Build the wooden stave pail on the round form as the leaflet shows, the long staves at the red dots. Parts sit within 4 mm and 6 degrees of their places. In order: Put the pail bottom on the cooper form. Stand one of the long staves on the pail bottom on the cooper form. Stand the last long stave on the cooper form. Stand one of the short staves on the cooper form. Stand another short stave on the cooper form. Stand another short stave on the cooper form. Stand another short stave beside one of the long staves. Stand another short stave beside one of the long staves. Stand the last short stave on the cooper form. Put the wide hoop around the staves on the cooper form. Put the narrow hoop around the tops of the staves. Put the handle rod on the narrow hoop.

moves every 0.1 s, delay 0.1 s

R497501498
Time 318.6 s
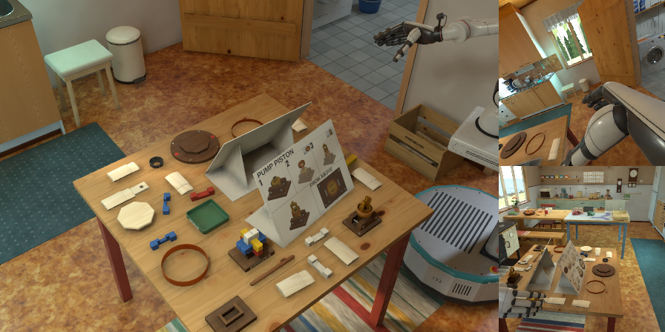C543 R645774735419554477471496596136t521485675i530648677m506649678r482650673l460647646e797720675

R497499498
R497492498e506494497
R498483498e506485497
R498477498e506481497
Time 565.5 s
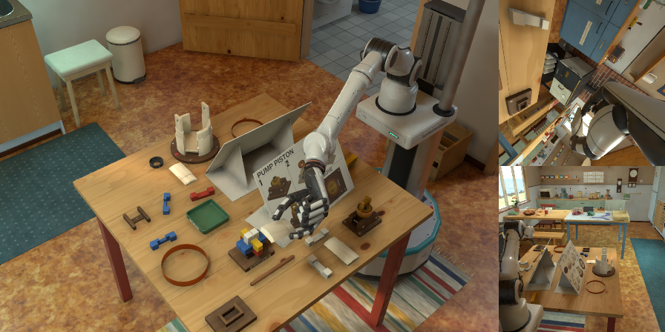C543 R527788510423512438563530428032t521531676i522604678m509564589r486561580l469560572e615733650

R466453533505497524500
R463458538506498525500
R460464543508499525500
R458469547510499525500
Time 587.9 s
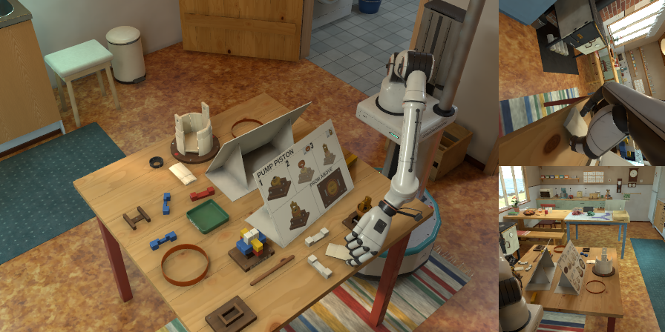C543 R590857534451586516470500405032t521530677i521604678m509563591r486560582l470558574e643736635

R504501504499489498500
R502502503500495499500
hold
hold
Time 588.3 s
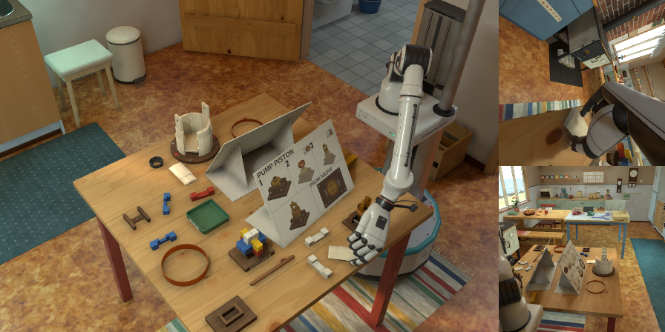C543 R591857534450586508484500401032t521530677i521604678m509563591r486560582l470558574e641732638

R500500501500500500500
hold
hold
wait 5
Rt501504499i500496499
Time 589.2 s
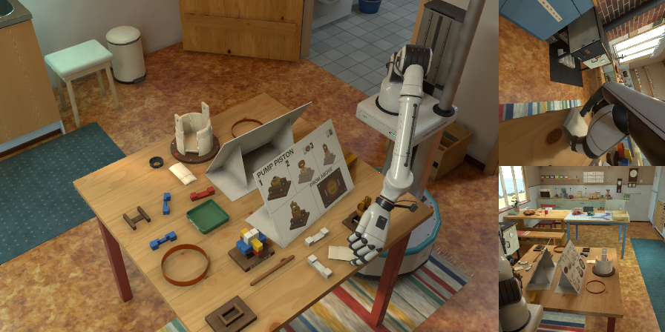C543 R591857534450586508484500401033t521530677i521604678m509563591r486560582l470558574e641732638

Rt500501500i500499500
Rt500499500i500501500
Rt500499500i500502500
Rt500498500i500502500
Rt500497500i500503500
Rt500494500i500505500m500499503r500499502l500499502
Ri500503500m500499508r501497504l500498505
Rt501497500m500500509r501496505
Rm500500509r500497505
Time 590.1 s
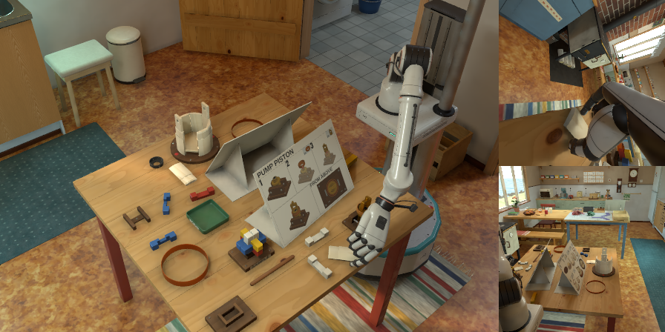C543 R591857534450586508484500401041t520524677i521610678m509562595r486559584l469557576e641732638

Rm500500506r499499503l500500502
Rm500500504r499500503l500500502
R500499502r500500503l500500502
R500495501r500500503l501500502
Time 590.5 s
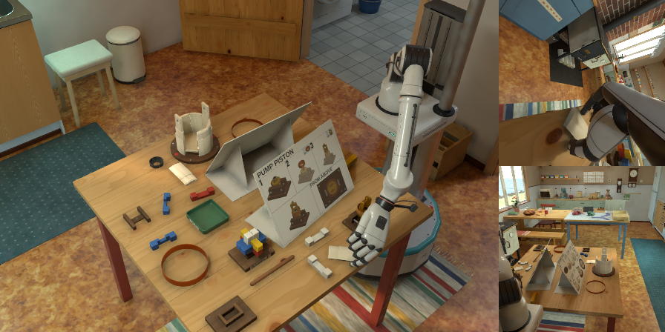C543 R591857534450586508484500401042t521523677i521610678m509562604r486556588l469556580e641732638

R499490501m500500501l501500502
R499484501r500501502l501500502
R500482502500500499500r500501502l500500502
R500488501l500499502
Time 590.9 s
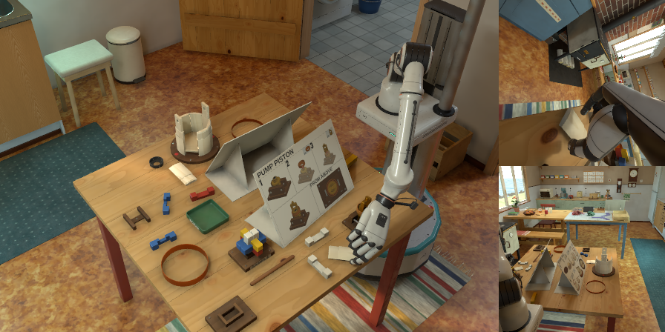C543 R591853534450586508484500401042t521523677i521610678m509562605r486556592l470556583e642729640

R500497501
hold
hold
R495496505499501500500
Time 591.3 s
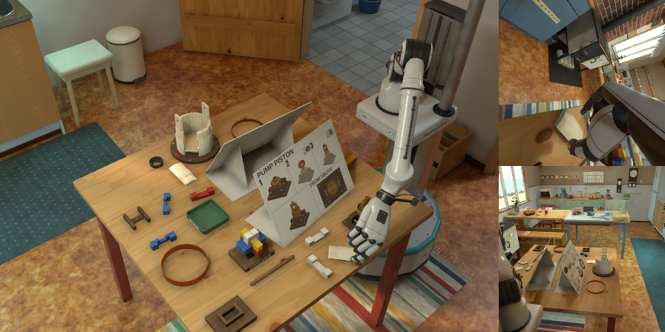C543 R591850534451587508484500401042t521523677i521610678m509562606r486557593l469555585e642728641

R488492509499503501500
R477487514500505501500
R468484519500507502500
R457480525500509504500
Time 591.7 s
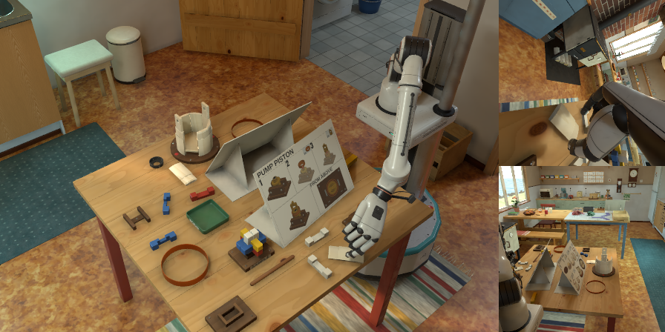C543 R586846537451586510480500402042t521523677i521610678m509562606r486557593l469555585e640726643

R452479527500509505500
R454482526500509505500
R462488523500508504500
R473492517500505504500
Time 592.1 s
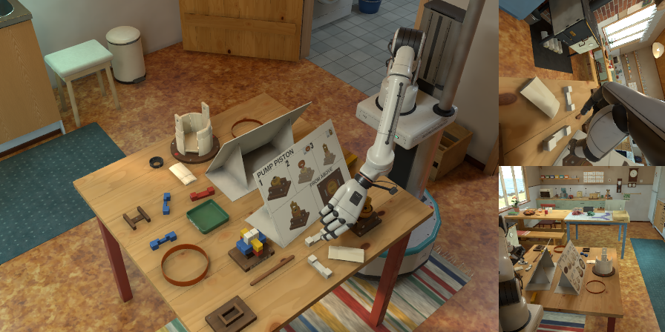C543 R566838548448584516467497406042t521523677i521610678m509562606r486557593l469555585e635721649

R484495511500503502500
R492497506
hold
hold
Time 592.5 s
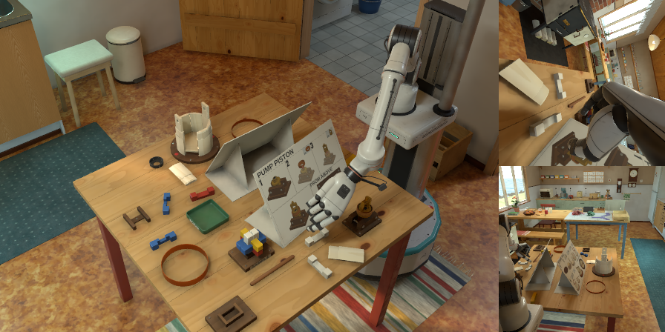C543 R557835553446582519462496407042t521523677i521610678m509562606r486557593l469555585e633720651

R501501501500500501500
hold
hold
hold
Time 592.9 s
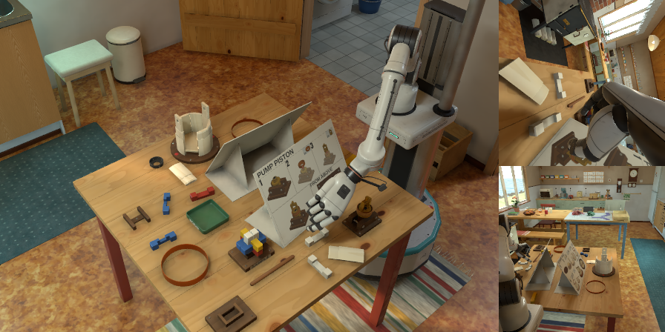C543 R557835553446582519462496408042t521523677i521610678m509562606r486557593l469555585e633720650

B499503498
B497509495
B495517492
B492524489
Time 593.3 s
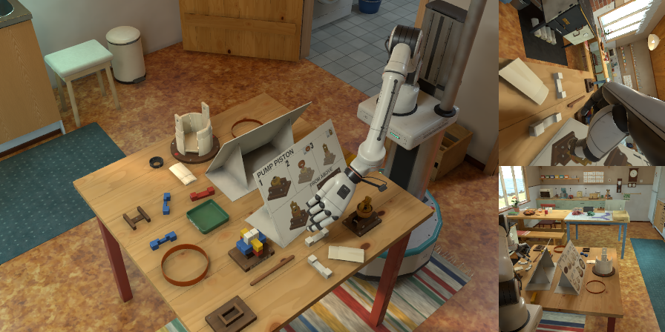C543 R558835553446582519461496408042t521523677i521610678m509562606r486557593l469555585e634721650

R501500501 B490530486
B489535483
B487541480
B485547477
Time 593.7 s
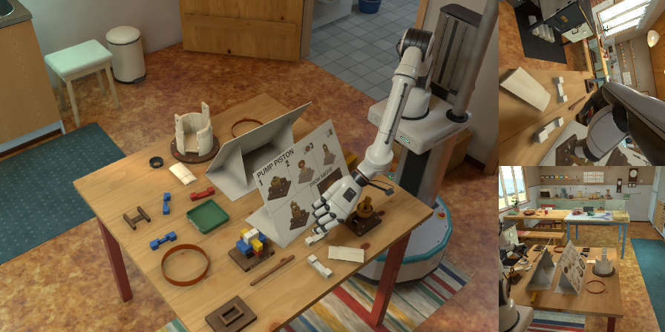C543 R562835550447582522457496410042t521523677i521610678m509562606r486557593l469555585e642720644

B484551475
B483556473
B483559472
B482562469
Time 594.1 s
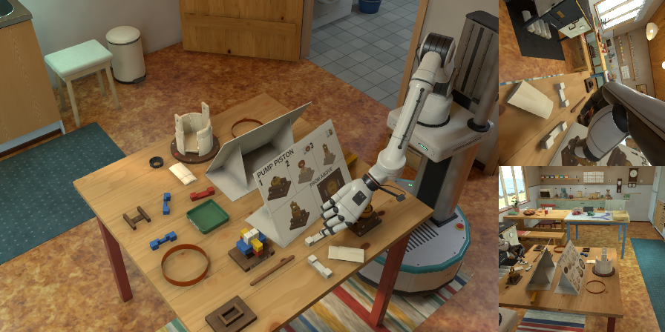C543 R570834546448582525450495413042t521523677i521610678m509562606r486557593l469555585e656720633

B481564468
B480566468
B479568467
B479568467
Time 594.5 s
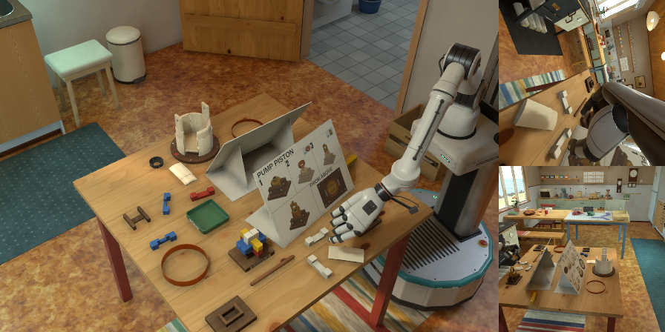C543 R577835539451582531442496419042t521523677i521610678m509562606r486557593l469555585e671721616

B480569466
B480567467
B480564468
B481564469
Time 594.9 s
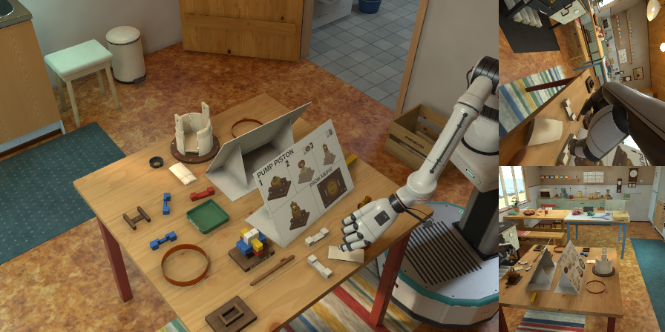C543 R585835530455582536434496425042t521523677i521610678m509562606r486557593l469555585e685721598

B482560471
B483556472
B484552474
B485547477
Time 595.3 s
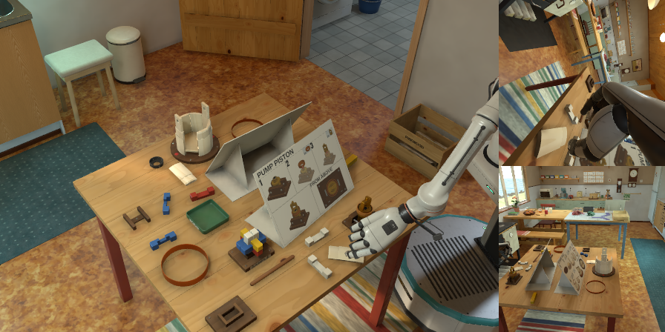C543 R590835523458582540427496431042t521523677i521610678m509562606r486557593l469555585e698720582

B487543479
B488538481
B490531485
B492525488
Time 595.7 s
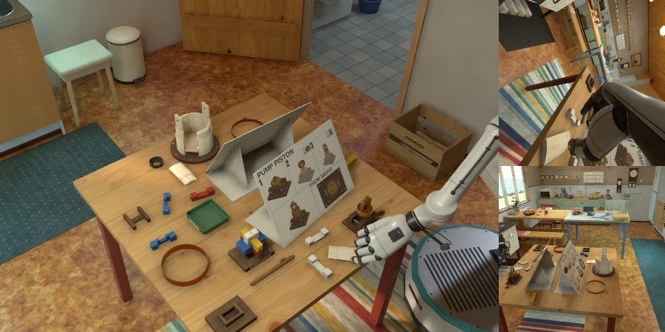C543 R594835517461582542423496436042t521523677i521610678m509562606r486557593l469555585e705720569

B494519491
B496511494
B498505497
hold
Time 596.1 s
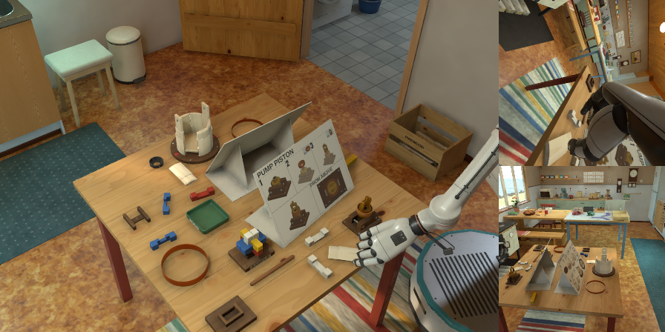C543 R595835515462582543422496438042t521523677i521610678m509562606r486557593l469555585e708720563

hold
hold
hold
B501503498
B502508496
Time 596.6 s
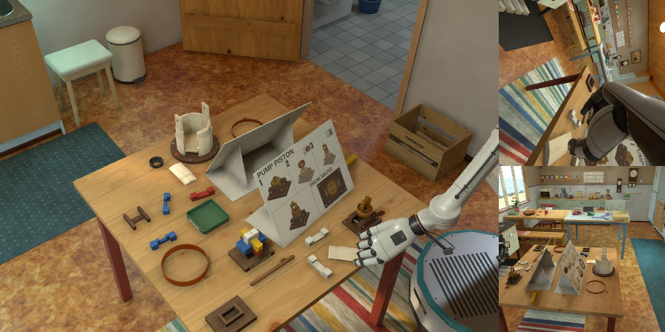C543 R595835515462582543422496438042t521523677i521610678m509562606r486557593l469555585e708720563

B503512494
B504515492
B505519490
B507523488
